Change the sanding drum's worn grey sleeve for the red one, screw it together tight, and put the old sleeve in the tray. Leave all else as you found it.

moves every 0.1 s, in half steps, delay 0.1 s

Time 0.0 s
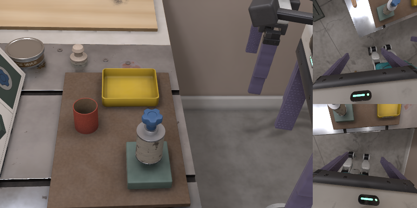C542 R557621415500600500512500599128e571587481 L549596333500600500512500599128e602541281

hold
B505500504
B516500514
B531501526
B544501536
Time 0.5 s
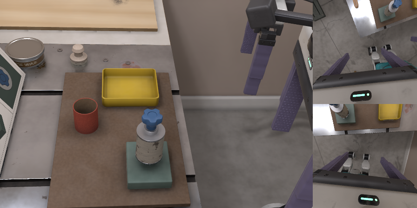C542 R552621413500600500510500600128e567587480 L546596331499600500509500600128e601541281

R494502498 B552502542
B554502544
L501500498 B551502541
B542501535
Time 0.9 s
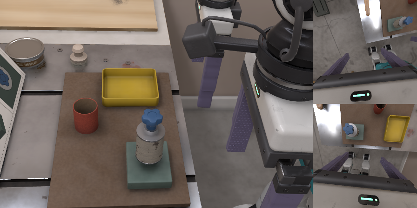C542 R526621401500600500497500600128e534586470 L531597320500600500497500600128e593541277

B529501525
B514501512
R506498502
hold
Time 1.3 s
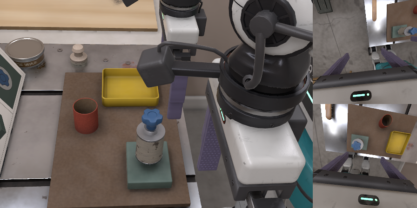C542 R514621395501600500490500600128e514586462 L524597313500600500490500600128e588541274

hold
hold
hold
hold
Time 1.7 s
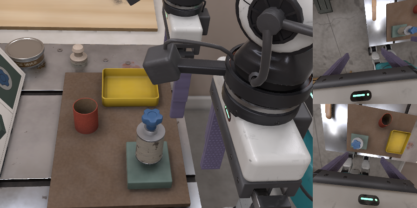C542 R515621395500600500491500600128e514587463 L525597313500600500490500600128e588541275

R499498497500516500460e506478507
R496498494500536500460e514450514
R494496493500564500460e526422521
R493496491500588500460e532416517
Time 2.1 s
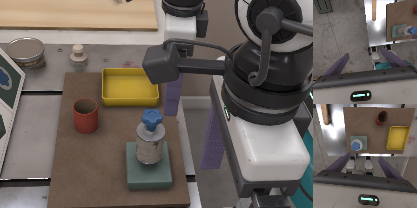C542 R514621394500600500504500600113e516581464 L525596313500600500490500600128e588541275

R491496490498602499465e524440505
R491496490497608501500
R491496490499608502500
R493496491500608500500
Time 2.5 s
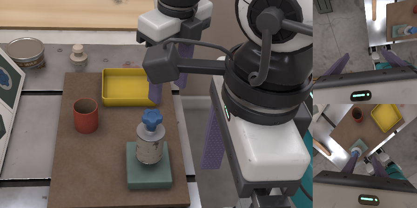C542 R512620392500600500571500570056e521567466 L525596313500600500490500600128e588541274

R494496489498608499500e514472493
R493496491498608499500e516470493
R492496493500608500500e513472490
R493498491499608502500e513472490
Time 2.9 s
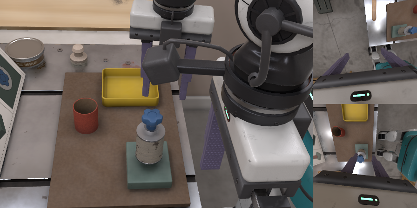C542 R510619390500600500599500483056e523561464 L525596313500600500490500600128e588541275

R491498490499610502500e515472489
R491498490500610500500e514472486
R493498491500608500500e512478487
R493500491500608500500e509482489
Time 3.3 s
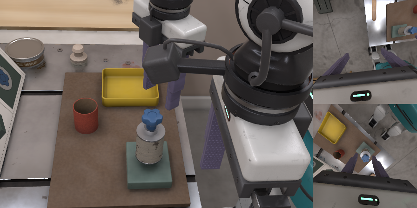C542 R509619388500600500553500415056e526555461 L525596313500600500490500600128e588541275

R493500491500608500500
R491500490500608500500
R492502488499608502500
R492504488499602502500
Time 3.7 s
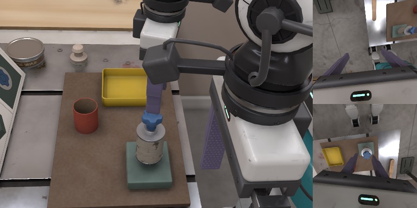C542 R507619386500600500472500404056e529551458 L525596313500600500490500600128e588541274

R493506491500582500500
R494510493500556500500
R497516497500528500500
R500518500500508500500
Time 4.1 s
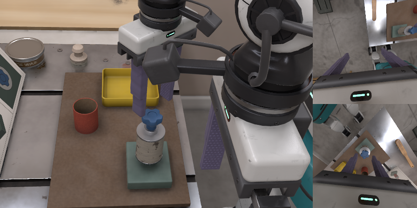C542 R505621384500600500426500433056e531547454 L525596313500600500490500600128e588541274

hold
hold
R500500500
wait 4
R500512500498502499500
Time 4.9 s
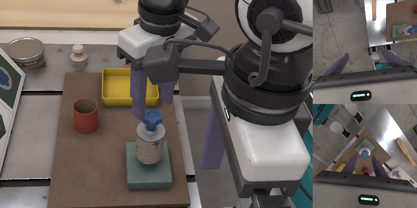C542 R506622384500600500425500434056e531547454 L525596313500600500490500600128e588541274

R501524498498504499500e501502498
R500534500
R501538498500502500500
R500534500
